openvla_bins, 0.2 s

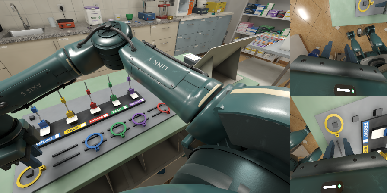R -328 188 386, 0 76 66, -50 -57 65, 29. L -431 187 112, 0 77 64, 97 -14 18, 40. Base. Head -43 40. Camera 464, 0 -77 -64

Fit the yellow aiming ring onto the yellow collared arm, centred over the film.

128 134 130 128 126 126 67 128 128 128 128 128 128 93 128 128 128 128 128
